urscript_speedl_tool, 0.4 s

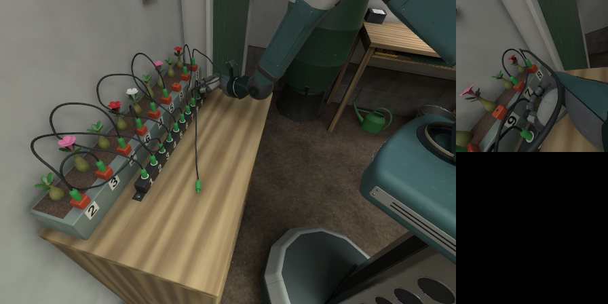R -87 423 690, -93 36 -7, -1 17 99, 0, tips 18 39 106, 20 50 107, 7 45 63. Base. Camera 1335, 4 72 69, 100 -6 0

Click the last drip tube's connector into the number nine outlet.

speedl(in_tool([-0.024, 0.005, 0.010, 0.00, 0.00, 0.00]), a=5)
rq_move(255)
set_thumb([0.000, 0.000, 0.000])
set_index([0.000, 0.000, 0.000])
set_middle([0.000, 0.000, 0.000])
set_base([0.000, 0.000, 0.000])
